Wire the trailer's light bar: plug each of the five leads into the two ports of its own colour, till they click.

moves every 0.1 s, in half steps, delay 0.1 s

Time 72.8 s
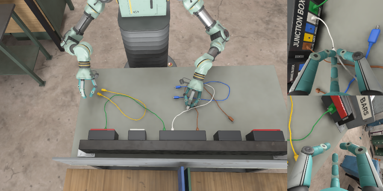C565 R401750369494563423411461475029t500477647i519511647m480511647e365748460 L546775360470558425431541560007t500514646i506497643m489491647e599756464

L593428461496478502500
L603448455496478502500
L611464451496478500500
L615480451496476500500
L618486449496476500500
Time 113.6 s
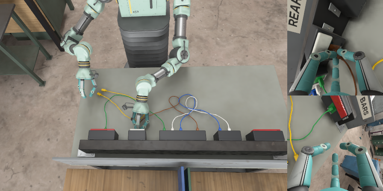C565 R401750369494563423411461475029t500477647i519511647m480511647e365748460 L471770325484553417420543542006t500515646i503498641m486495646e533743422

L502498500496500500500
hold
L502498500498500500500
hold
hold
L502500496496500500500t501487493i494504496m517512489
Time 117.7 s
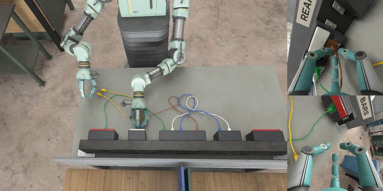C565 R401750369494563423411461475029t500477647i519511647m480511647e365748460 L471772330497537407414546521020t500518646i515491647m484491646e528754429

L504496504t500497500i496502500m503501500
Lt500496500m503502500
Li495502500
Lt500496501i496502500m503502501
L502496500t500496501i497502500m503502501
L502496498t500496500m504502500
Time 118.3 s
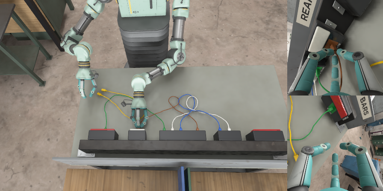C565 R401750369494563423411461475029t500477647i519511647m480511647e365748460 L472772330497537407414546521009t500512647i510494647m488493647e528754429

L502494492t500496498i494504497m506503497
L504494488t500499500i499500500m502501500
L504492486
L504490484t500499500i501500501m501500500
L504490484t500495498i496503498m506504497
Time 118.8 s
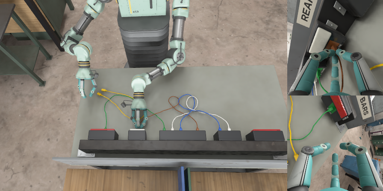C565 R401750369494563423411461475029t500477647i519511647m480511647e365748460 L471772329497537407414546522005t500511647i508495646m490494647e528753428

L504488484t500493496i493504496m508505495
L507490482t500495498i495503498m507504497
L507492480t500496498i497502498m506503497
Lt500495498i496503498m507504497
hold
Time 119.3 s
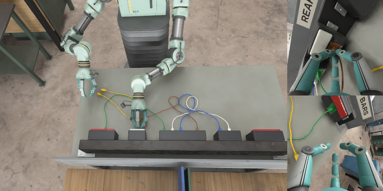C565 R401750369494563423411461475029t500477647i519511647m480511647e365748460 L471771328497538408414546522004t500511646i506496645m489495647e527752428

Lt500493497i495503497m509504495
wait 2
Lm509504496
L508494488
L506496494
L506496500
L504498504
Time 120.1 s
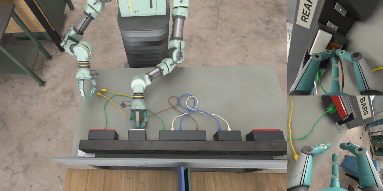C565 R401750369494563423411461475029t500477647i519511647m480511647e366748460 L471771328496538408414546522004t500511646i505496645m489494647e527752428

L504498506
hold
hold
hold
Lt500494498
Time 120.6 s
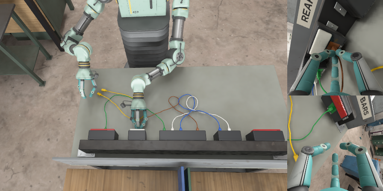C565 R401750369494563423411461475029t500477647i519511647m480511647e365748460 L471771328497537407414546521003t500510646i505496645m490494647e527753428

L504496504t500499499i500501499m504503497
Lt500507500i509496501m496498499
Lt500512500i515492502m491495500
Lt500512500m489494501
Lt500507500m493496501
hold
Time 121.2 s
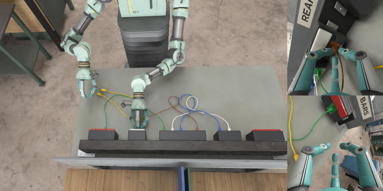C565 R401750369494563423411461475029t500477647i519511647m480511647e365748460 L471771329497537407414546521026t500522647i518490646m482489647e527753429

hold
L502496504
L502494508
L502488512
L503474522e508498498
L503458530502502500500e516498498
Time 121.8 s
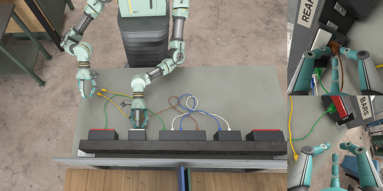C565 R401750369494563423411461475029t500477647i519511647m480511647e365748460 L471770330497537407414546521030t500523646i520489647m481489647e528754429

L505446538508512498500e534494493
L505438544514524496500e550488487
L509436546520534495500e563478482
L507434548522540495500e565468478
L507432548522542493500e561458476
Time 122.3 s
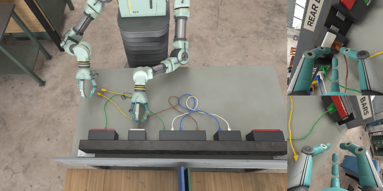C565 R401750369494563423411461475029t500477647i519511647m480511647e365748460 L472761337486545412418546536030t500523646i520489647m481489647e538752427

L505434550522542493500e555452476
L505440548520538495500e547452477
L505448542518532495500
L505458534514524496500
L503468526510518498500
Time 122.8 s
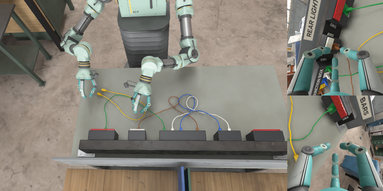C565 R401750369494563423411461475029t500477647i519511647m480511647e365748460 L472749346467557425433542561030t500523646i520489647m481489647e547743423

L503478518
hold
hold
hold
hold
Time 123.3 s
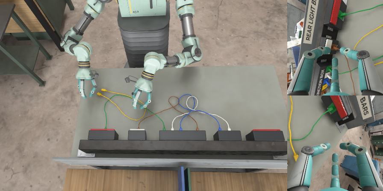C565 R401750369494563423411461475029t500477647i519511647m480511647e365748460 L472746349463560429437540567030t500523646i520489647m481489647e549741422

B500500499
B504501489
B510502472
B516502454
B519502444
B519502445
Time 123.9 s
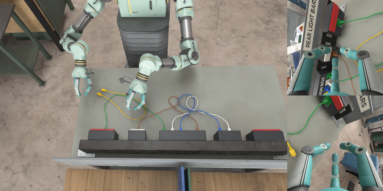C565 R391750372488563423410461482029t500477647i519511647m480511647e362748465 L461746347458560432442540571030t500523646i520489647m481489647e542741414

B515502455
L503494508500500500500 B509501472
hold
hold
hold
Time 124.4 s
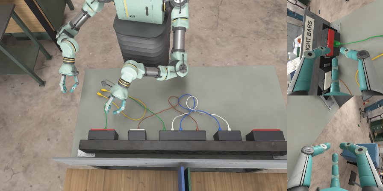C565 R373750379478563426408461494029t500477647i519511647m480511647e357748476 L438746345449560438452540578030t500523646i520489647m481489647e529741400

hold
hold
hold
L502496502
hold
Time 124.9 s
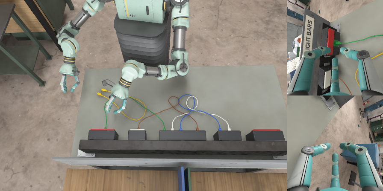C565 R373750378478563426408461494029t500477647i519511647m480511647e357748476 L438747345449560438452540578030t500523646i520489647m481489647e529741401

hold
hold
hold
L497502509500506500500
L495506517500512500500
L489514528500522500500
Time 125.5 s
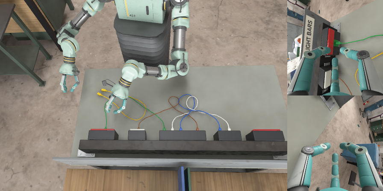C565 R373750379478563426408461494029t500477647i519511647m480511647e357748476 L438746345449560439453540579030t500523646i520489647m481489647e529741401

L486518535500530502500
L483524540500538502500
L480528544500544500500
L476530549500548500500
L474530549500548500500
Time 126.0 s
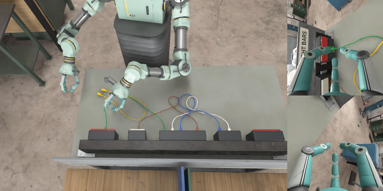C565 R373750379478563426408461494029t500477647i519511647m480511647e357748476 L434751353436560453473540588030t500523646i520489647m481489647e533744402

L474530549500548502500
L474530549500548502500
L476530549500550502500
L476530549500550502500
L474532549498550500500
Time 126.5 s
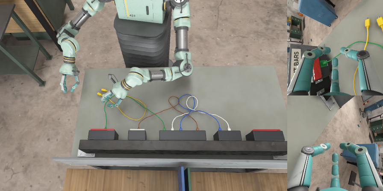C565 R373750379478563426408461494029t500477647i519511647m480511647e357748476 L428757362424560474500540592030t500523646i520489647m481489647e535745402

L474532549498548500500
L474534547498548500500
L476534545500548502500
L476536545500548502500
L476538545500550502500
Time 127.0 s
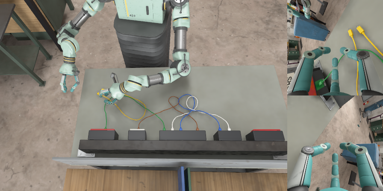C565 R373750379478563426408461494029t500477647i519511647m480511647e357748476 L422765373420559503533540585030t500523646i520489647m481489647e530746403

L477542543500550500500
L476542539500548500500
L480540534500544500500
L485538529498538502500
L490532524498530502500
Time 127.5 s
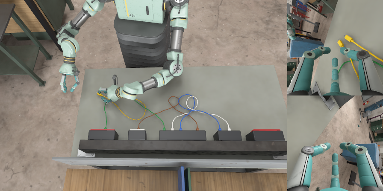C565 R373750379478563426408461494029t500477647i519511647m480511647e357748476 L417774381425559529559540570030t500523646i520489647m481489647e518746405

L495526517500520500500
L498514513
L501506506500504500500
hold
hold
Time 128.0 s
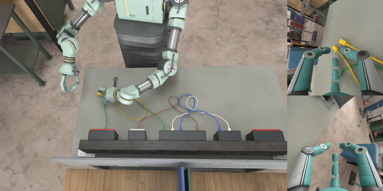C565 R373750379478563426408461494029t500477647i519511647m480511647e357748475 L416779384428559538566540563030t500523646i520489647m481489647e514746406

hold
L491500506
L479504510
L470510512
L468516512500500498500
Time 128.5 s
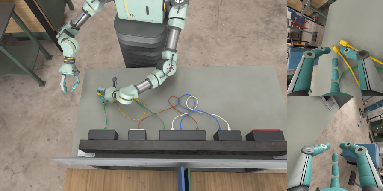C565 R373750379478563426408461494029t500477647i519511647m480511647e357748476 L413780385428558538566540563030t500523646i520489647m481489647e512746406

L474520511
L481520509t500496500i496502500m504503500
L491518508t500488500i490506500m510506500
L499512504t500490500i492504500m507504500
L502508502t500496498i494503497m506503497
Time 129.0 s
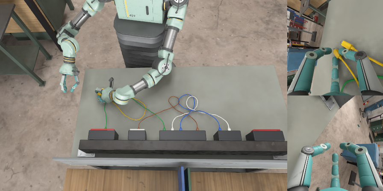C565 R373750379478563426408461494029t500477647i519511647m480511647e357748475 L409784386429559538566540563014t500515647i513493647m486491648e507747408

L502504502t500496497i492505495m509506494
Lm509507495
Lm507507496
Lt500496499
hold
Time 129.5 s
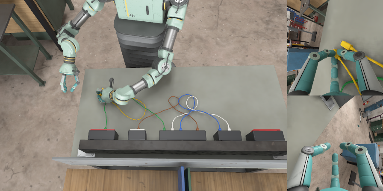C565 R373750379478563426408461494029t500477647i519511647m480511647e357748475 L409784386428559538566540563008t500514645i507496643m489491646e506747408

Li499500500m505508497
hold
L504496501t500494497i496502497m509510494
L506486501t500493497i495503497m510511493
L512468498498496500500
L520444496498486500500t500494497i498501499m508510494
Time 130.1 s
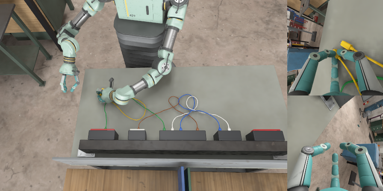C565 R373750379478563426408461494029t500477647i519511647m480511647e357748475 L409784386429559538566540563007t500514646i505497642m489492646e507747408

L537424491498474502500t500495498i501499501m506508496
L557410488498462502500
L578410484499456504500
L596422479499452504500m505509496
L609442474501450504500t500497499i503498502m502506498
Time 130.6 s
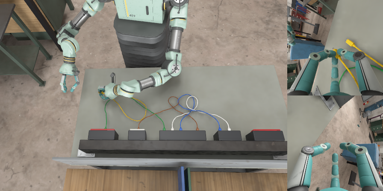C565 R373750379478563426408461494029t500477647i519511647m480511647e357748475 L418769383422559521551541575007t500515646i505497643m488492646e528747404

L618464469501450504500t500496498i502499501
L622478466501450504500
L624488466498452502500m504505497
L624490466498450502500t500496498
L626494465498450502500
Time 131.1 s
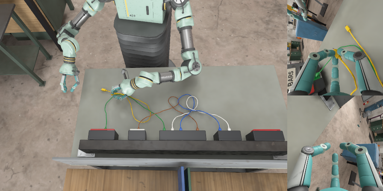C565 R373750379478563426408461494029t500477647i519511647m480511647e357748476 L442763375419558492522542588009t500515646i507496644m487493647e554748407

L624494466498450502500e597514543
L624494464498450502500
L624496464498450502500
L624494464498450502500
L624494464498450502500
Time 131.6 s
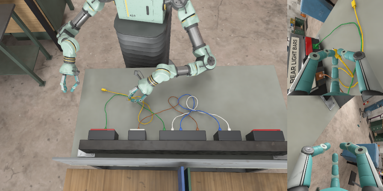C565 R373750379478563426408461494029t500477647i519511647m480511647e357748475 L467763366426556464490543590009t500515646i507496644m487493646e573750416

L622494464498450502500
L622494464498450502500
L622496464498450502500
L621494462498450502500
L621494462498450502500
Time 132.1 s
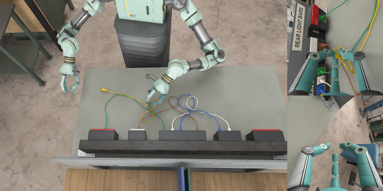C565 R373750379478563426408461494029t500477647i519511647m480511647e357748475 L491762358441555440459543580009t500515646i507496644m487493646e587750426

L619494462498450502500
L619494462498450500500
L619496462498450500500
L619496460498448500500
L616502457498448502500
